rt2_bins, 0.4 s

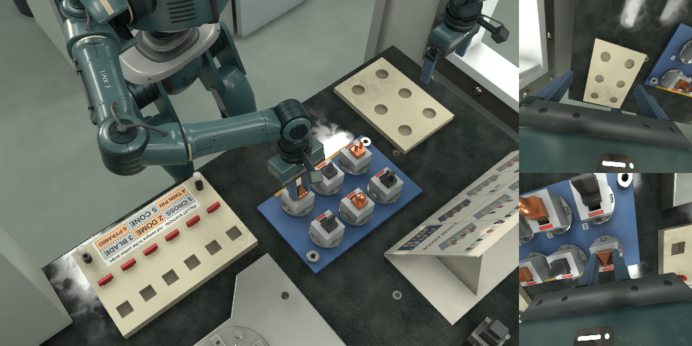R 517 -109 82, 17 -3 -99, -13 -99 1, 25. L 562 302 184, 0 0 -100, -8 -100 0, 110. Base. Camera 887 -568 1085, -39 36 -85, 71 71 -2

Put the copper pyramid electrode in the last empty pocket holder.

0 128 128 127 128 128 128 161 128 128 128 128 128 128 0 128 128 128
